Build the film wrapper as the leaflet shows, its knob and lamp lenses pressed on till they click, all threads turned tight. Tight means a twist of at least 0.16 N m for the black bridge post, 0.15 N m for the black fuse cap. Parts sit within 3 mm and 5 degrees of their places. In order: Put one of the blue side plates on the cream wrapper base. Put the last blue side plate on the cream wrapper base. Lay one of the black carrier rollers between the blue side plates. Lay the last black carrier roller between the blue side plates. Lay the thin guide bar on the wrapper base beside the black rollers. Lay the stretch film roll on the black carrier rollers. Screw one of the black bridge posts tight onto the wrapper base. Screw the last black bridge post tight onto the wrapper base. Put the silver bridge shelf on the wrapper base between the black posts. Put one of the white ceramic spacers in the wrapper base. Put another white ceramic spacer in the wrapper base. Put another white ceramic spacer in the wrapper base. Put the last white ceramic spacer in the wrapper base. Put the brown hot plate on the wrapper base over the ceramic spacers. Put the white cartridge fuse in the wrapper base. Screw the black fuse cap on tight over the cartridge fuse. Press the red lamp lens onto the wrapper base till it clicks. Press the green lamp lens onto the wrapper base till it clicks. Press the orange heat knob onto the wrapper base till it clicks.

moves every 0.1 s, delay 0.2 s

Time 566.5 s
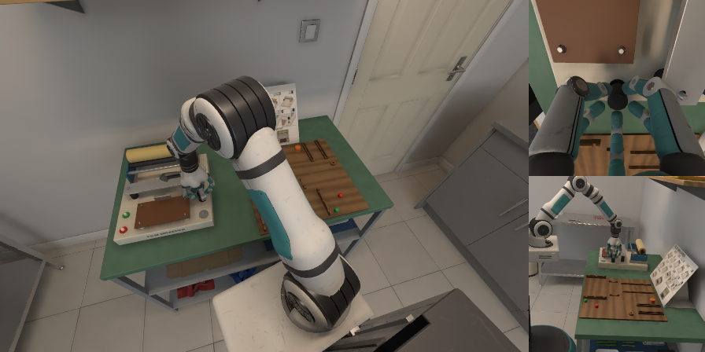C550 R435679378500600501556500583035t500475647i525491647m515521647r485521647l475492647e489550321

R502501500500453500500t500505500
R502502500500453500500t500505500i494502499m500499499r504495500l505502500
R501502499500457500500t500505500i498501499r501500499l505502500
R501501498500473500500t500500499l505502500
R501500499t500504498i491501496m495492497r507494496l505502497
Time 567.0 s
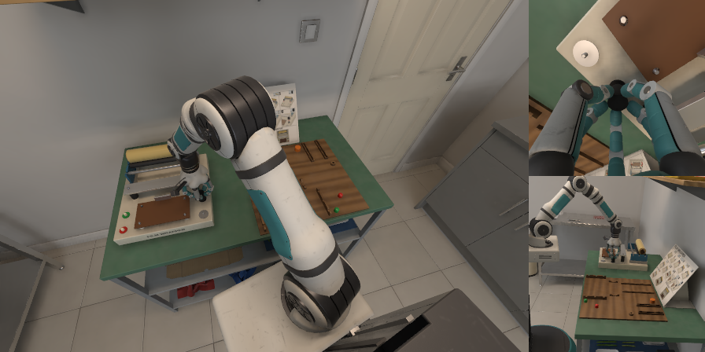C550 R435679378500600501474499596028t500480647i521494648m513520647r486516648l480494647e489550321

Rt500509495i484504492m490485492r513486491l512505492
Rt500514492i477506487m486480488r516481487l519507487
R501499499500503500500t500514492i477507486m486480487r517482487l520508487
R501499499500511500500i478507487
R501499499500520500500
